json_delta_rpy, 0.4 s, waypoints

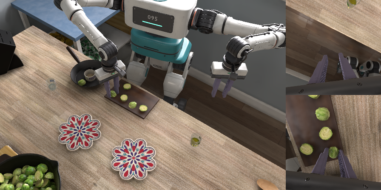R 448 -76 24, 0 1 -100, 82 -57 -1, 31. L 349 390 127, 0 0 -100, 34 -94 0, 35. Base. Camera 1140 329 978, -60 -22 -77, -37 93 3

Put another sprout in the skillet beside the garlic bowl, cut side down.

{"right": {"position": {"x": -0.8, "y": -3.5, "z": 29.0}, "rotation": {"roll": -0.4, "pitch": -0.6, "yaw": 0.0}}}
